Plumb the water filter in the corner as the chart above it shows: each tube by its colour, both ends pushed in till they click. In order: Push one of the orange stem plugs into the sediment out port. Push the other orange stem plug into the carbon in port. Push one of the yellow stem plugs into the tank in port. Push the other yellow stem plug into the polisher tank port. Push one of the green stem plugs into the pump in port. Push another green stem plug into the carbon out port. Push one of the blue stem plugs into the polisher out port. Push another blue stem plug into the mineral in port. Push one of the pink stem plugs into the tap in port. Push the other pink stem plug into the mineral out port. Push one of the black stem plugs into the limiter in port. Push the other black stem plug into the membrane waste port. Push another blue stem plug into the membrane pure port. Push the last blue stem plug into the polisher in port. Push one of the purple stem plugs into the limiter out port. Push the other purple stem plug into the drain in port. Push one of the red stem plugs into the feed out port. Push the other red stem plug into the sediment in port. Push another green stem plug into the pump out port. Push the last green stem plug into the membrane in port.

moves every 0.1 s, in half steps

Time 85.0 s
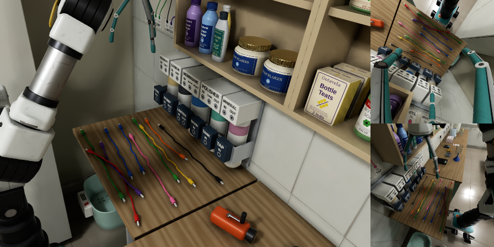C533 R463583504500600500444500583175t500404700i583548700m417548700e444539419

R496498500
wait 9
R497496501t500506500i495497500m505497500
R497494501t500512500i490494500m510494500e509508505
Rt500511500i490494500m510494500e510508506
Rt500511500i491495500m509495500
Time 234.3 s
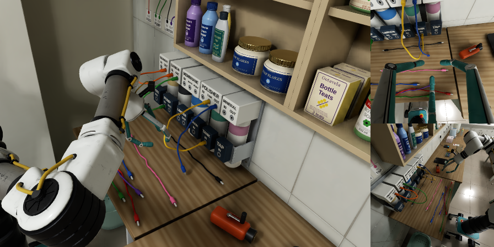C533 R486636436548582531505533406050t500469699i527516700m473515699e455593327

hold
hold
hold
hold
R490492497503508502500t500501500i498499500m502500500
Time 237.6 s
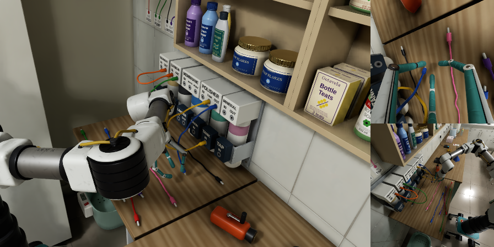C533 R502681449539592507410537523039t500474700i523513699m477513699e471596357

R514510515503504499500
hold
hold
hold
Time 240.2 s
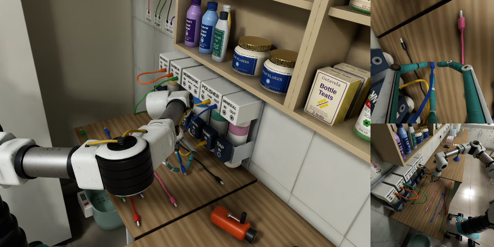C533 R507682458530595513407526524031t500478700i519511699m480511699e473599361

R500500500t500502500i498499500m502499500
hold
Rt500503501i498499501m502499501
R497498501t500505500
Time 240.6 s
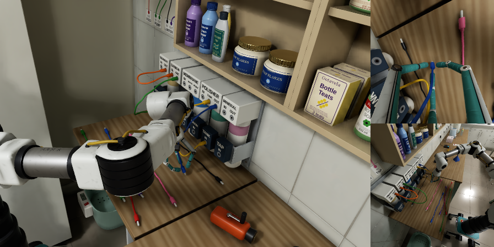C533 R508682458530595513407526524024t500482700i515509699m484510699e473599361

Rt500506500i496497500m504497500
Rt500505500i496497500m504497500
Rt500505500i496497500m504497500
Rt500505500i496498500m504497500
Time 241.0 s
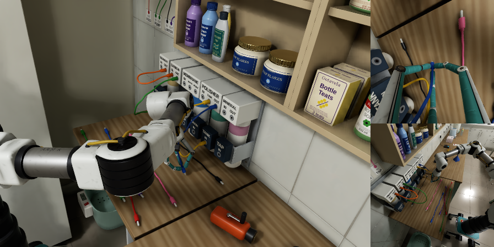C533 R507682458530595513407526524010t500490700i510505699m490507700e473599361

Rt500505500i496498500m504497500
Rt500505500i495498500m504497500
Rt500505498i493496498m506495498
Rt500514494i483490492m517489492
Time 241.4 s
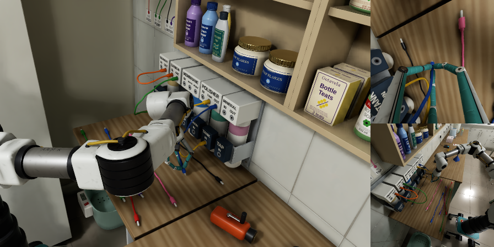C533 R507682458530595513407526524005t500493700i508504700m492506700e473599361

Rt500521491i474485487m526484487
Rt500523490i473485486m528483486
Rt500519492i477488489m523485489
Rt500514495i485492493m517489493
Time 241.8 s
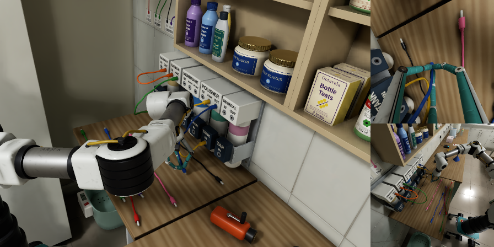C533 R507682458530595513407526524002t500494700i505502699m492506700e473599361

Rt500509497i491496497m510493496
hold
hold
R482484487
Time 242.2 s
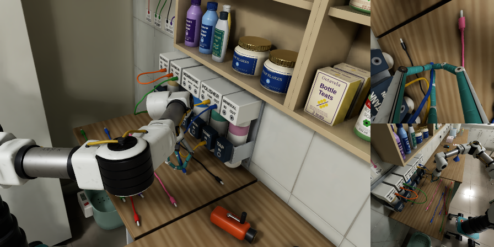C533 R507682458530595513407526524003t500493700i506502699m492506700e473599361

R467468474
R450450462
R443436458
R438420460e478474450
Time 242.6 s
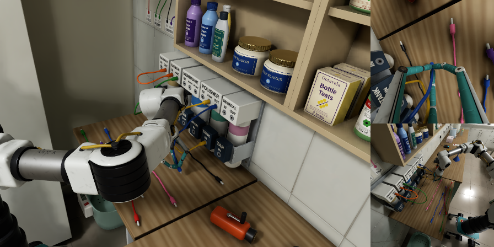C533 R502676453530594513407526524003t500493700i506502699m492506700e471597355

R439406462500498500500e475468451
R445400471499490495500
R457404478499478486500
R471418486499470478500
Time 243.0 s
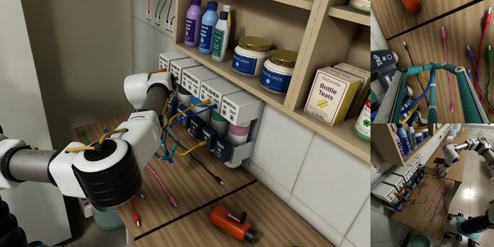C533 R493662448532594515406529520003t500493700i506502699m492506700e467592348

R483428490497464473500
R491436492496462470500
R497440494496460467500
R500444496494460466500
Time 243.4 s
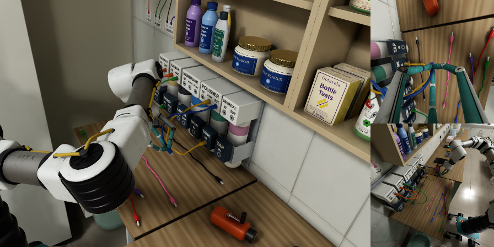C533 R492651447542588521410543501003t500493700i506502699m492506700e464590343

R502446497492460465500
R504448498493462464500
R503450499491464463500
R504452498491464463500e479500465
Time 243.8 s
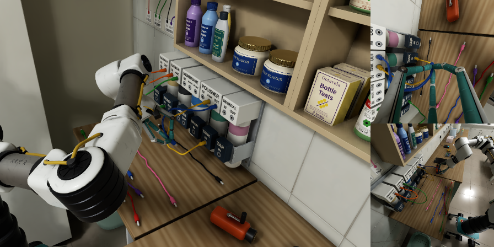C533 R494643446553580528421559481003t500493700i506502699m492506700e462590338

R504452498490466462500
R504456498488466461500
R505458499486468460500
R509462501486470460500
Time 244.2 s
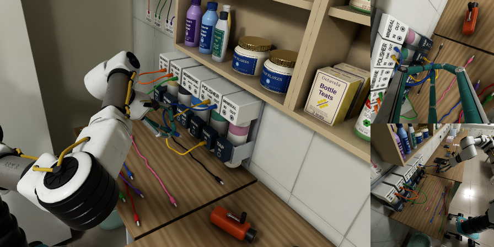C533 R496635446563570534441572464003t500493700i506502699m492506700e459590334

R512464503486470460500
R516468505485472459500
R519472507483472458500
R523478509483474458500
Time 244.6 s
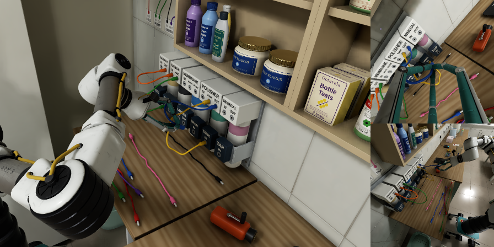C533 R499630447571558539464578449003t500493700i506503699m492506700e458591331

R526482511483476458500
R530486513481478457500
R533490515481478457500
R537494517479480456500e497514489
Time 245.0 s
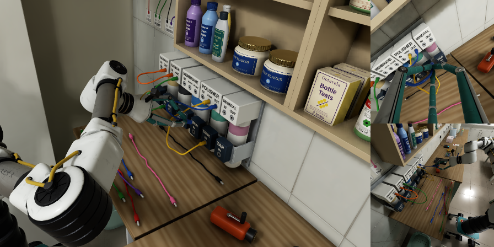C533 R505626449578545543489578438003t500493700i506503699m492506700e457593330

R540496518479482456500
R540498518479484456500
R538500522480486459500
R536502521483488462500
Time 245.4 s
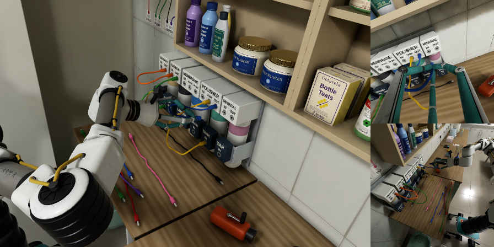C533 R512626452583531546513570430003t500493700i506503699m492506700e458594330

R535504520483490465500
R534504522484492468500
R534508522485492470500
R538508526485492470500e512506519
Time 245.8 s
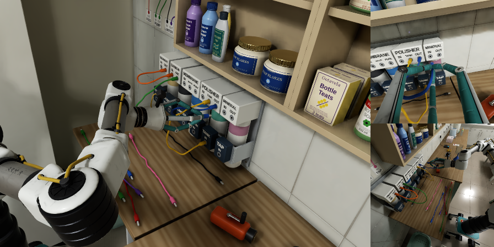C533 R518626455585521548529559425003t500493700i506503699m492506700e460596332

R540510527486494471500e514500524
R544510532490496478500e517498531
R543510534
R535508527
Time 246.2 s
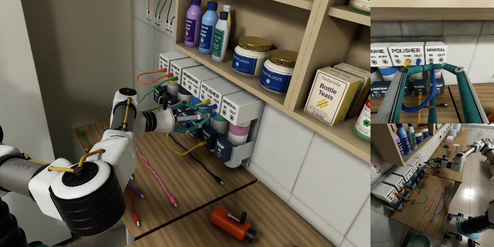C533 R526628460586513550538550422003t500494700i506503699m492506700e463595337

R521504516
hold
R501498503
hold
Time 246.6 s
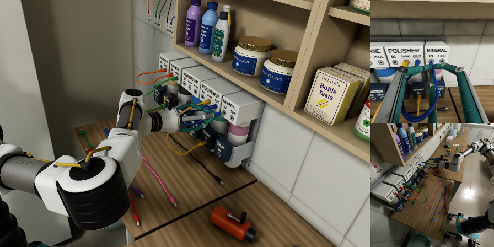C533 R529628462586513550538550422003t500494700i506503699m492506700e464595339

hold
hold
hold
R499494509497510501500
R503492515497518501500
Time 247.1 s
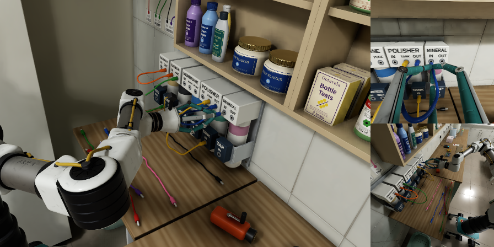C533 R529628462586513549537550422003t500494700i506503699m492506700e464595340

R507492520497518501500
R511496518
R512496511
R511496509
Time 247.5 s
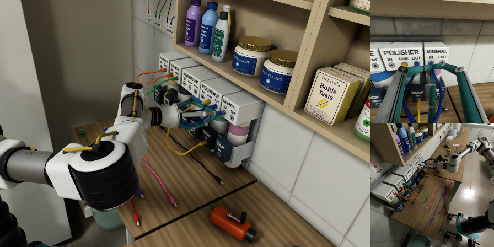C533 R531628464590514542531549418003t500494700i506503699m492506700e467592348

R511498509
hold
hold
hold
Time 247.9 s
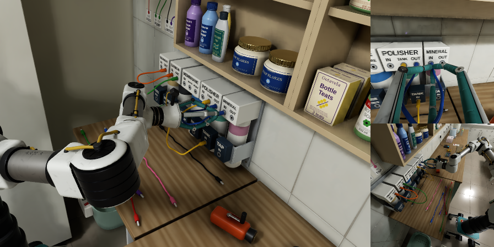C533 R532628465590514542530549418003t500494700i506503699m492507700e467592348

R508498507
R513500510
R517502514
R524504518i489494496m512491495e504498509
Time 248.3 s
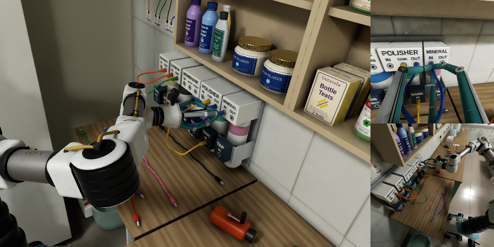C533 R532628465590514542530549418003t500495699i507503699m492507700e468592349

R527502520t500510497i488494495m513490495
R528500519t500510496i486493494m515488494
R525500517t500508497i488494496m513489495
R526500515t500509497i487492495m514488494
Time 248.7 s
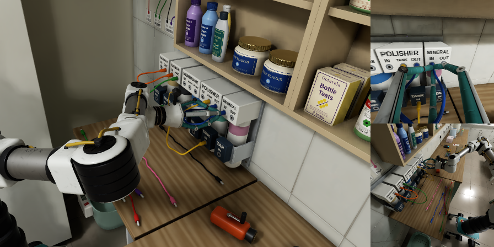C533 R534629466590514542531549418003t500497698i507505698m491508700e468592351

R518502508t500506499i490494498m511490496
R508502502
R500502496
R497502494t500506498i489493497m512490495
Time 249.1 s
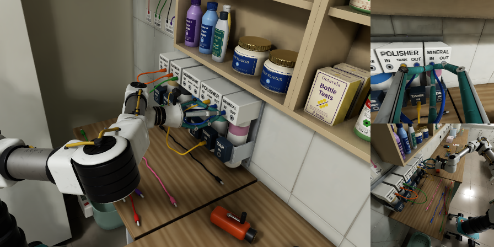C533 R533629466590514542531549418003t500496699i507504699m491507701e468592350

R496500495t500508497i488493496m514490494
Rt500509497i486493495m515490494
R497498498t500511496i485493494m516489493
Rt500512495i483492493m518488492
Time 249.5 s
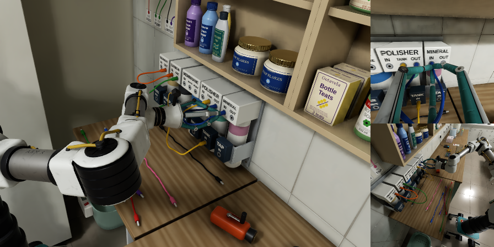C533 R533629466590514542531549418002t500495699i507502699m491506701e468592349

Rt500513495i482492493m519488491
Rt500514494i481492492m520487490
Rt500511495i484494493m518488491
R496498500t500500498i495500497m507495495
Rt500488500i508508500m495502498
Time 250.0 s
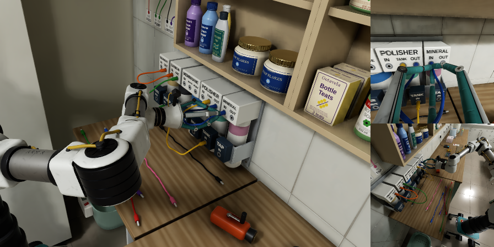C533 R533629466590514542531549418004t500493698i507500698m491506700e468592349

R493496500t500484501i512511501m490505499
R491496499t500486502i513511502m489506501
R491494499t500495501i506504501m493504501
R482496492m499501500
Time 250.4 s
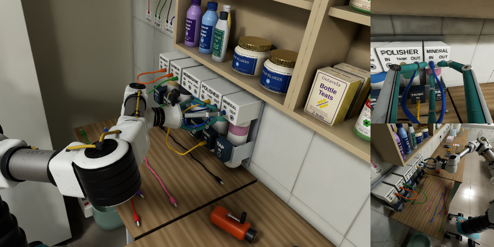C533 R533629465590514542531549418032t500478700i519511700m480511700e468592349

R465498480i499499500
R446498466498500503500m501499500e484500463
R429498455493500508500e478494455
R426496453488500516500
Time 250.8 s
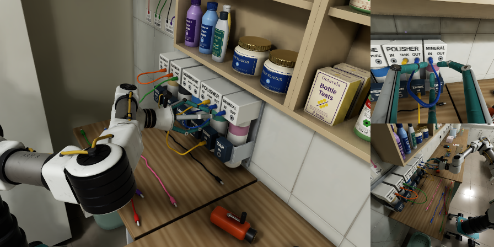C533 R525629460589517542530548418030t500479700i518511700m481511699e466592345

R432494458483502525500
R444492465477502533500
R453490473474502538500
R458490476473500540500
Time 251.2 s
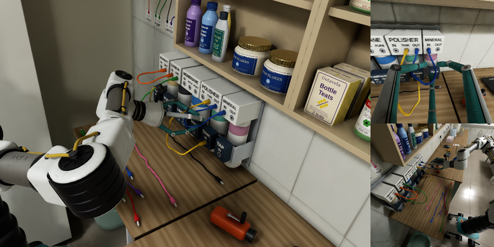C533 R516630454585536538521542412030t500479700i518511700m481511700e462589340

R459490479474500541500
R459490479474500541500
R459488479474500541500e488474497
R457490478474498541500e489478498
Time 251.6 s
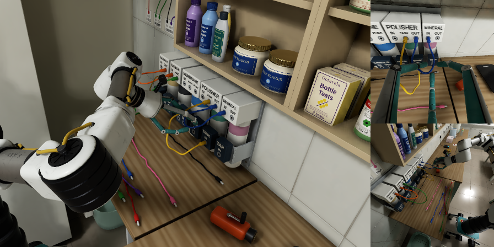C533 R509630450575559531512533407030t500479700i518511700m481511700e460584339

R453490473474498541500e491480499
R439492465479506536500e491480499
R421494452485518530500e490478501
R410500448491532523500e491474508
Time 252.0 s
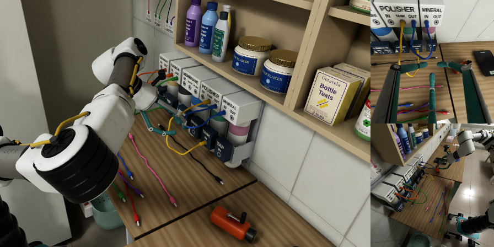C533 R499631443563575521503525403030t500479700i518511700m481511700e458580340

R414510448493542519500e494472518
R428526456494546515500
R448542466492548514500
R465556477493548512500
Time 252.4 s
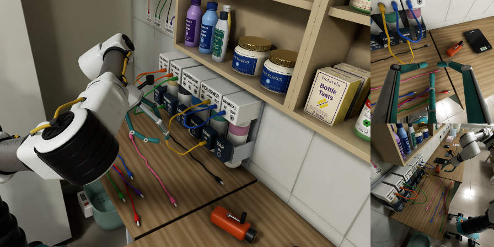C533 R488636435559580504477522405030t500479700i518511700m481511700e458575344

R481568485494550510500
R492578491493550508500
R499584495492550507500e529502574
R502586497493550505500e529508574
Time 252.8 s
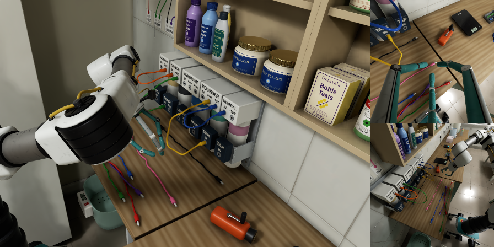C533 R487648433554583486452517414030t500479700i518511700m481511700e462574355

R503588495491550504500e528514579
R503590495492550502500e530524577
R505594496491548499500e529532581
R506596497489548498500e529538581
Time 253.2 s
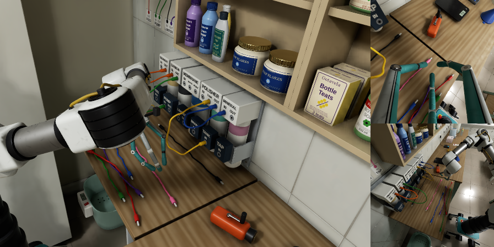C533 R487663431546583468430512430030t500479700i518511700m481511700e467576368

R511598497489548496500
R526596499489548496500
R544594504488546493500
R556582507490538494500
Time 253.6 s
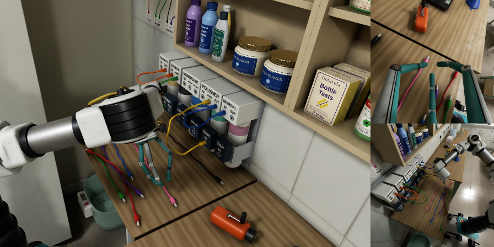C533 R491678430537579451414510450030t500479700i518511700m481511700e471584382

R558564508494526494500
R547540506498514496500
R530520504
R514510504
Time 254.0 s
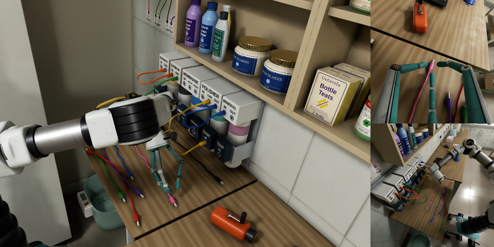C533 R499685430534577446410510457030t500479700i518511700m481511700e473590388

hold
hold
hold
hold
R498512492500502500500
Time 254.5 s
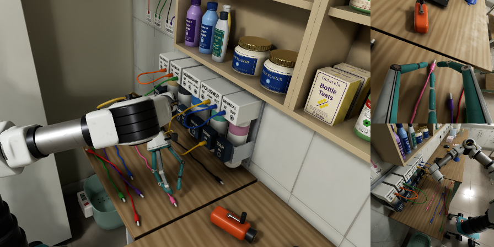C533 R499686430534577447410510457030t500479700i518511700m481511700e473590389

R498526483500506500500
R498540476500508500500
R498546476500508500500
R498546483
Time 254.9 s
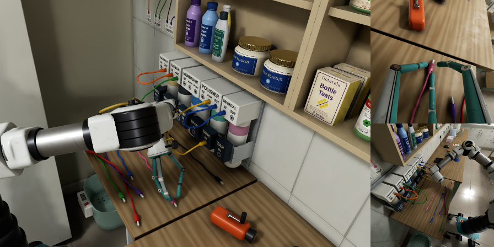C533 R499692427532577445409510461029t500479700i518511700m483510699e474593388

R497540489500504500500t500502500i498499500m502499500
R499534495t500506498i494497498m501499500
R501528494t500512496i486492495m504496499
Rt500525491i472484488m513489495
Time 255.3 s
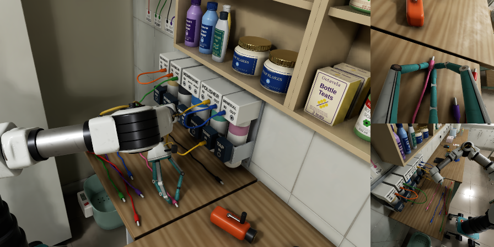C533 R499695427532577445408511462010t500482698i509505696m499506693e475596388

R500516493t500534486i464479480m525480486
Rt500534486i467481481m525480485
Rt500534486i467481481m525480485
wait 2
R496496495499498502500
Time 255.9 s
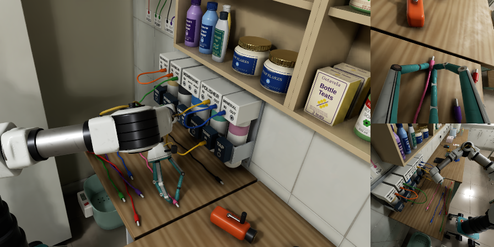C533 R499695427533577445408512462007t500484697i507504696m501506693e475596388

R496476495499492502500e495480493
R497464498501484498500
R498452503503476495500t500529489i469481483m521480488
R499456506506470494500t500522493i477486489m513484493
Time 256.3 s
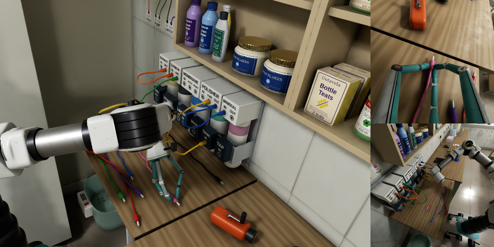C533 R500692426537577448411513456008t500485697i507505696m501507693e474592386

R500462507506468494500
R504466509506464494500t500522492i477486488m514484492
R507466511507460492500
R513468514509454492500
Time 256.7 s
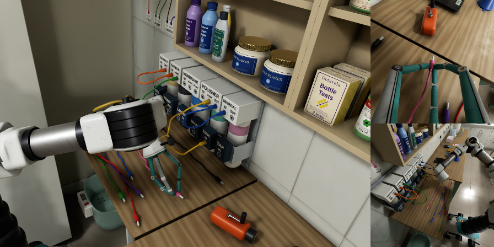C533 R502686428548577459422517440008t500485698i507505697m500507694e473588380

R514470515511452493500e496506424
R518472517512450491500
R521474516514450492500
R522476517513450494500
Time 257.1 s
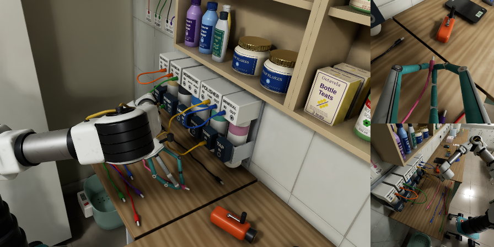C533 R506682432560577478441524423008t500485698i507505697m500507694e471588368

R522476517513450494500
R521478516515450495500e480532394
R523478516515450495500e477544388
R523476516515450497500e472550385
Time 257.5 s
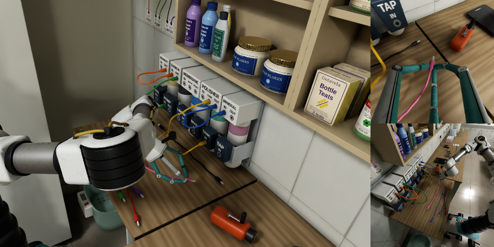C533 R510679436565576501464532412008t500485698i507505697m500507694e469591353

R526476515515450497500
R526476515514450499500
R528478516514450499500
R529478517513450501500
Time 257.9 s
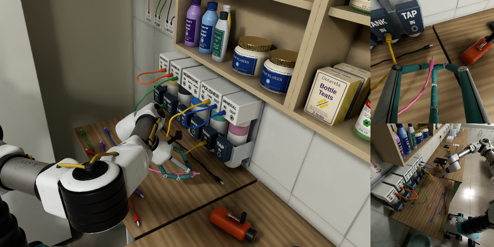C533 R514676440562575524489539408008t500485698i507505697m500507694e463597337

R531478518515450502500
R532478521514450504500
R535478520514450504500t500524491i475485487m517483490
R536480521514454504500t500527489i471483484m521481487e486544469
